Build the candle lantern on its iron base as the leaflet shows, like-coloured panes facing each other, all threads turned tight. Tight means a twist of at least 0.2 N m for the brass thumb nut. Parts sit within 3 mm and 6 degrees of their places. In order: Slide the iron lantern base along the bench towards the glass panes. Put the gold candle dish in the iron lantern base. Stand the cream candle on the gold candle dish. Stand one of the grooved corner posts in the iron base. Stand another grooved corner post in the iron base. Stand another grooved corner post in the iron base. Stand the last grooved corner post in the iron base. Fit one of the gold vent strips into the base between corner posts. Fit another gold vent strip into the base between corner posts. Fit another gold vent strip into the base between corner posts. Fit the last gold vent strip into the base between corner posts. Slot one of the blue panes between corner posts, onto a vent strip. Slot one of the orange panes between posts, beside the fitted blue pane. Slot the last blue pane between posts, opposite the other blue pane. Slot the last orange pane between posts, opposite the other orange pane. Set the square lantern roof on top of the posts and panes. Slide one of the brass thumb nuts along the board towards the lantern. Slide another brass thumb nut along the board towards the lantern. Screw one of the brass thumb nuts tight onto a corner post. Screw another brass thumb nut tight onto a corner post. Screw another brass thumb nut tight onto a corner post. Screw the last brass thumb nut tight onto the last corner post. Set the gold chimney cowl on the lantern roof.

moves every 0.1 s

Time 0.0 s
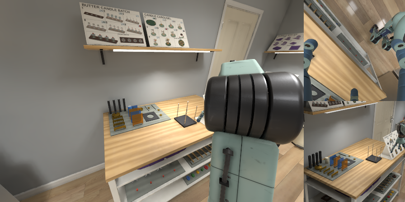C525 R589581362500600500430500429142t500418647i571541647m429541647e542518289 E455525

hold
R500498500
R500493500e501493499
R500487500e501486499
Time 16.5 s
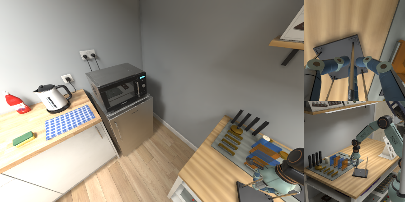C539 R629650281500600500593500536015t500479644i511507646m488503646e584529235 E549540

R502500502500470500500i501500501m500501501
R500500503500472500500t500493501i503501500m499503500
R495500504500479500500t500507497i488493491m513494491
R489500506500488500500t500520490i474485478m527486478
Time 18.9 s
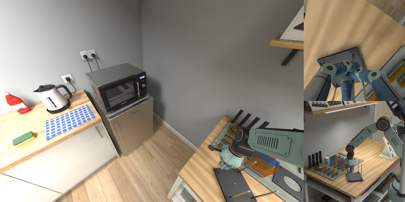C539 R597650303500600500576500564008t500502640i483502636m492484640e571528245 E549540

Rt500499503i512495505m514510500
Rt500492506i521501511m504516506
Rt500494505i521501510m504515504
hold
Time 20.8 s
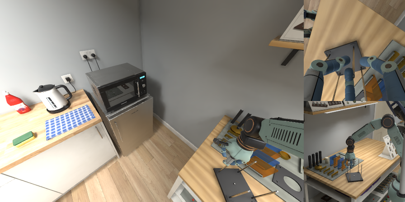C539 R597632303500600500577500564023t500482646i515512646m478500646e567522237 E549540

R500473502i501498500m502511500
R500483501m504507500
Rm504501500
R500498500m503498500
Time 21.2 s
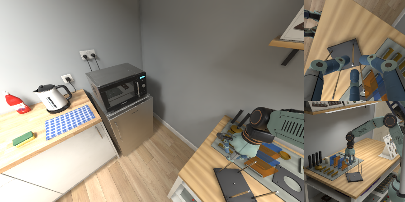C539 R597624303500600500577500564023t500482647i517510647m483511646e565520234 E549540

Ri499499500
hold
B499501499
B496503494
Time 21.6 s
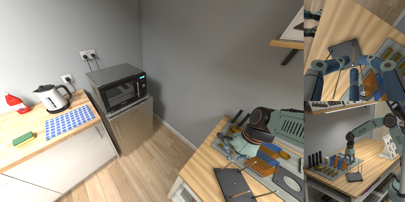C539 R597624303500600500577500564021t500482647i516509646m484509646e565520234 E549540

B492506487
B488509480
B484513473
B480516467
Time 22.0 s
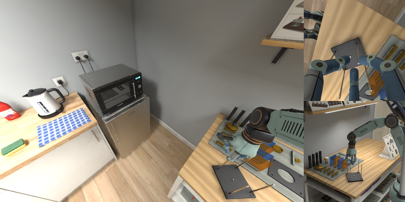C539 R597624303500600500577500564020t500482647i516509646m484509646e566520234 E549539

B476519461
B473522455
B470525449
B467528443
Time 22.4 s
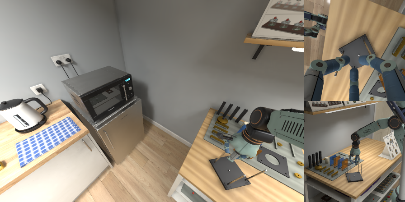C539 R597624303500600500577500564020t500482647i516509646m484509646e566520234 E549539

B465530438
R499500500 B462533434
B459535429
B457537426
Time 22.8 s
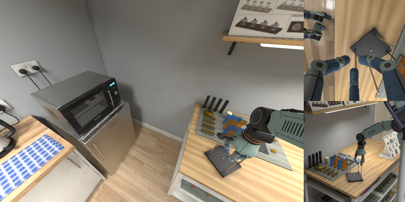C539 R597624303500600500577500564020t500482647i516509646m484509646e567520235 E549540

B456539422
B455540421
B453542417
B453542417
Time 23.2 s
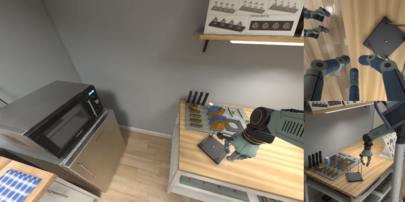C539 R597624303500600500577500564020t500482647i516509646m484509646e567520235 E549540

B452543415
B451543414
B451543414
B452542416
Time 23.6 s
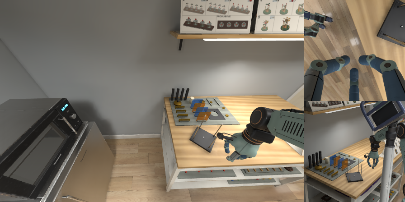C539 R597624303500600500577500564020t500482647i516509646m484509646e568520235 E549539

B454541418
B455540421
B455539421
B456538424
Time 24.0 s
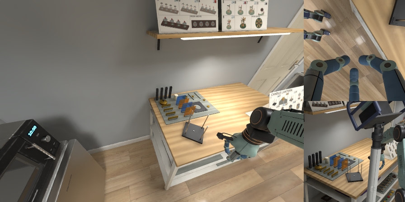C539 R597624303500600500577500564020t500482647i516509646m484509646e567520235 E549540

B459536428
B461534432
B463531436
B465529440
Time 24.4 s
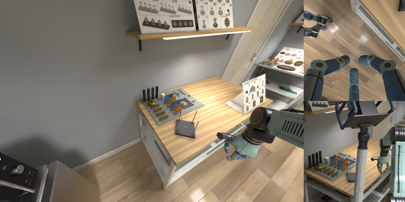C539 R597624303500600500577500564020t500482647i516509646m484509646e567520234 E549540

B468526446
B471524451
B475521457
B479518463
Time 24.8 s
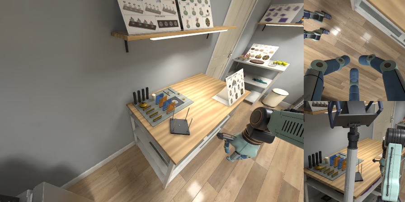C539 R597624303500600500577500564020t500482647i516509646m484509646e566520234 E549540

B483514471
B486510477
B490507483
B494504490
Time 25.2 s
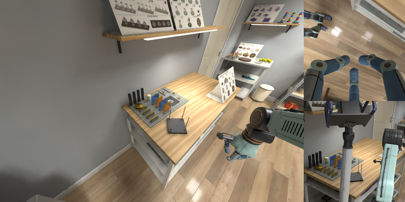C539 R597624303500600500577500564020t500482647i516509646m484509646e566520234 E549540

hold
B500502500
B500504501
B500506500
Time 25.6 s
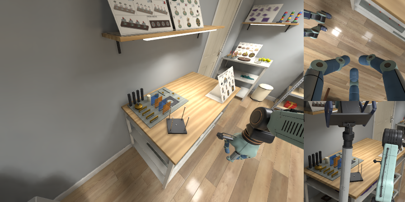C539 R597624303500600500577500564020t500482647i516509646m484509646e565520233 E549539

B500508500
B500511500
B500514499
B500515499
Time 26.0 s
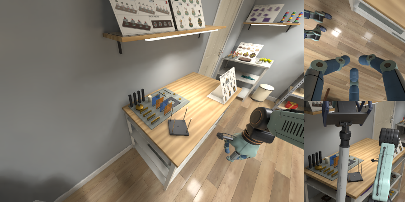C539 R597624303500600500577500564020t500482647i516509646m484509646e565520233 E549539

B499517500
B499519500
B500522500
B500524500
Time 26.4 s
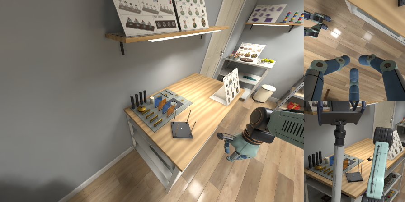C539 R597624303500600500577500564020t500482647i516509646m484509646e566520233 E549539

B500525500
B500526499
B500529499
B500531500
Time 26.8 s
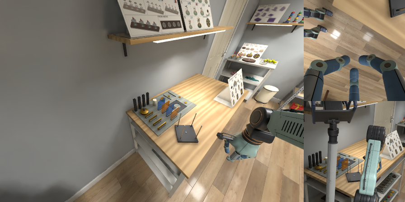C539 R597624303500600500577500564020t500482647i516509646m484509646e566520233 E549539

B499531500
B499533500
B500534500
B500536500
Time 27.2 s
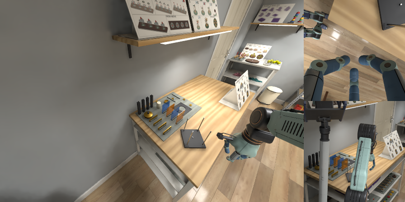C539 R597624303500600500577500564020t500482647i516509646m484509646e565520234 E549539

B500537499
B500537499
B500538499
B499539500
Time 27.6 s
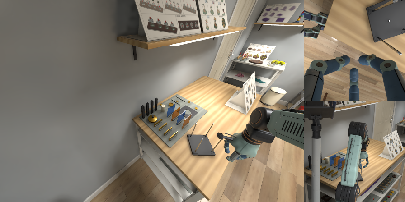C539 R597624303500600500577500564020t500482647i516509646m484509646e566520232 E549540

B499540500
B500540500
B500540499
B500541499
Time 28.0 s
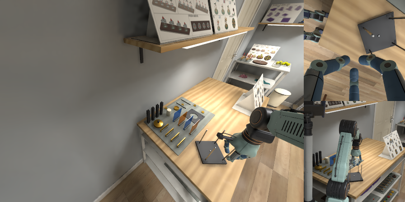C539 R597624303500600500577500564020t500482647i516509646m484509646e566520232 E549540

B500540500
B500540500
B499540500
B499539499
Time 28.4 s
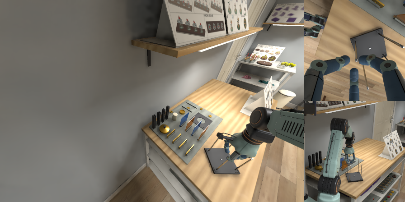C539 R597624303500600500577500564020t500482647i516509646m484509646e567520232 E549540

B500539499
B500539499
B500538500
B500536500
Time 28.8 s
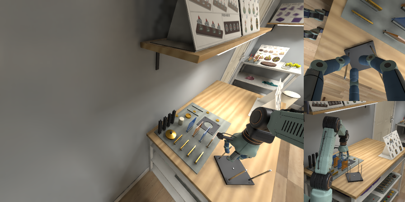C539 R597624303500600500577500564020t500482647i516509646m484509646e566520232 E549540

B500535500
B499535500
B499534500
B500533499
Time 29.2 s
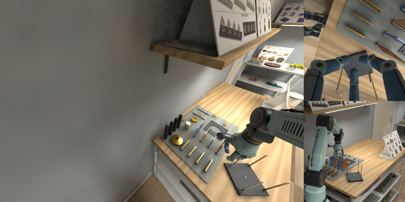C539 R597624303500600500577500564020t500482647i516509646m484509646e566520232 E549540

B500531499
B500529500
B500527500
B500526500
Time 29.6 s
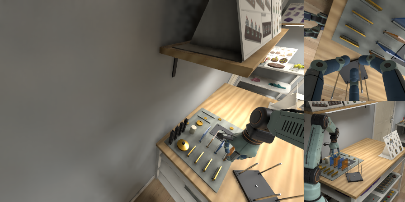C539 R597624303500600500577500564020t500482647i516509646m484509646e566520233 E549540

B500523500
B500522500
B499519499
B499517499
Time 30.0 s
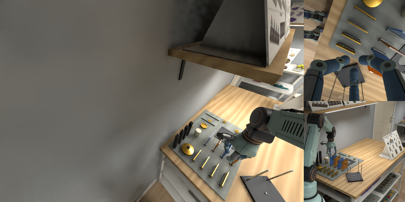C539 R597624303500600500577500564020t500482647i516509646m484509646e566520233 E549540

B500515500
B500514500
B500512500
B500509500
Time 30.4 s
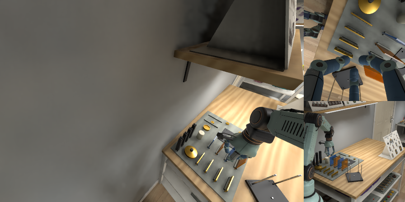C539 R597624303500600500577500564020t500482647i516509646m484509646e566520233 E549540

B500506500
B500504500
hold
hold
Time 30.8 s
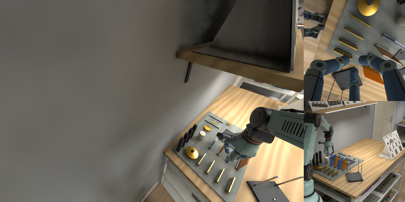C539 R597624303500600500577500564020t500482647i516509646m484509646e565520233 E549540

hold
E499500
E487500
E461501
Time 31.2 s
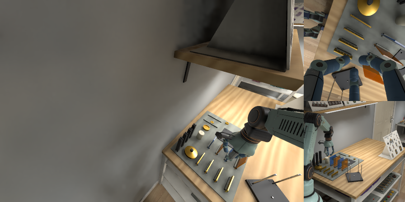C539 R595624306500600500575500566020t500482647i516509646m484509646e565520235 E547540

E427503
E395504
E373504
E365504
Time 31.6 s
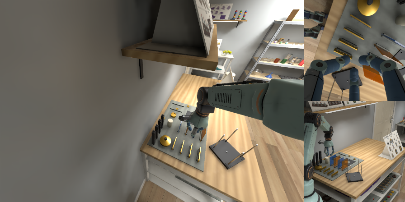C540 R555624337500600500539500592020t500482647i516509646m484509646e557520261 E522540

E372504
E395504
E430503
hold
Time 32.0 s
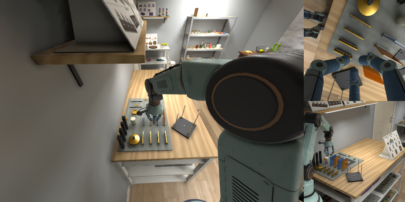C541 R506624349500600500497500600020t500482647i516509646m484509646e540520280 E497541

hold
hold
hold
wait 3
B501503500
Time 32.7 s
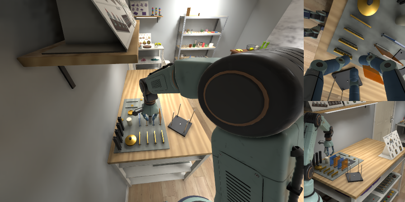C541 R502624349500600500494500600020t500482647i516509646m484509646e539520281 E495541

B505509502
B509518503
B512524504
B513527505
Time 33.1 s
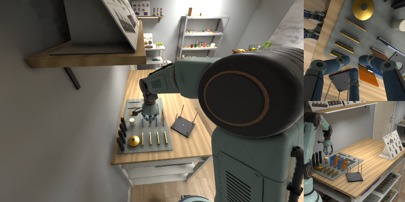C541 R502624349500600500494500600020t500482647i516509646m484509646e538520281 E495541

B513527505
B511522504
B507514502
hold
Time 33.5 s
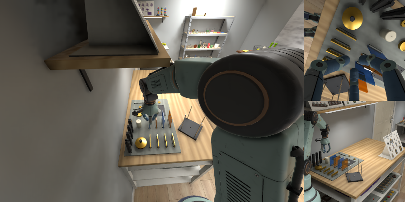C541 R502624349501600500494500600020t500482647i516509646m484509646e540520281 E496541

hold
hold
hold
hold
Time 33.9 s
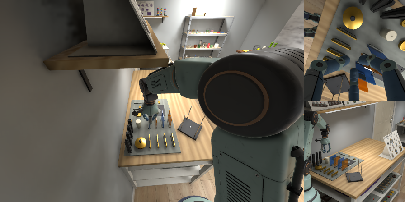C541 R502624349500600500494500600020t500482647i516509646m484509646e538520281 E495541

hold
hold
hold
R500504499
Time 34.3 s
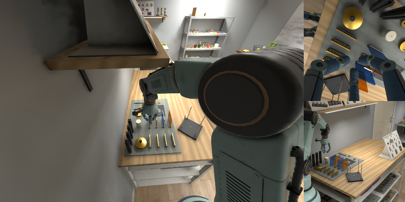C541 R502624349500600500494500600020t500482647i516509646m484509646e539520281 E495541

R500513498499500500500e500512500
R500522498e501523499
R501526497e502530498
R500518499e502527497
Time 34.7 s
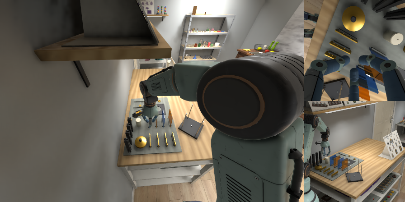C541 R502626347500600499494501600020t500482647i516509646m484509646e539521281 E495541

R500516503501500500500e502524497
R499511505e502520496
hold
R500498500
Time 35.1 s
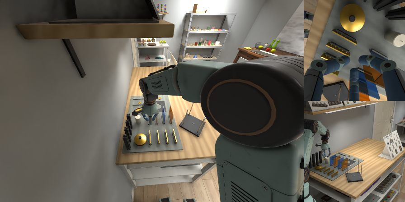C541 R502622347500600500494500600020t500482647i516509646m484509646e540522279 E495541

hold
R500502501500500500500
R500502500
R498501503501499500500t500490500i509505500m492505501
